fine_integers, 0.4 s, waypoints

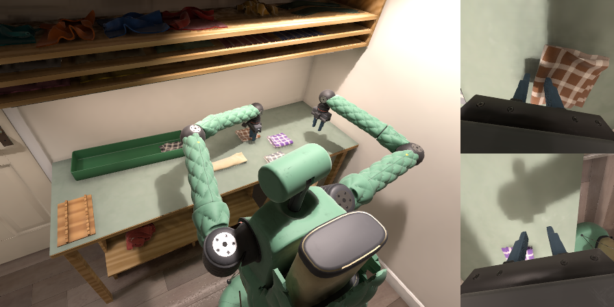R 601 -667 133, 0 0 -100, -100 -7 0, 39. L 787 -321 24, 0 0 -100, 100 -4 0, 29. Base. Camera -263 420 1045, 64 -36 -68, -45 -89 4
60117,-66732,13251,23026,-21363,-52,3891,78724,-32148,2443,-22658,-21695,-34,2950,0,0,0

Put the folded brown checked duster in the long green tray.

60123,-66708,13263,23121,-21199,29,3891,79005,-32175,1394,-22660,-21696,-41,2950,0,3,7
